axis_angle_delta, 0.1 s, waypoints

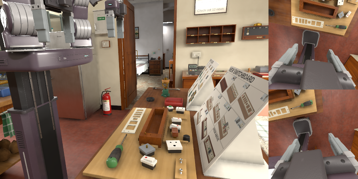R 289 -299 393, 0 0 -100, 0 -100 0, 94. L 352 -14 414, 0 0 -100, 0 -100 0, 94. Base. Camera 616 -719 363, -26 94 -24, 97 26 -3

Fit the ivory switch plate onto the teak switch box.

right position: -0.2 0.1 0.1; rotation: -0.64 -0.77 -0.02 0.2
left position: -0.2 0.1 0.1; rotation: -0.64 -0.77 0.00 0.2
base: 1.9 -1.5 -0.1
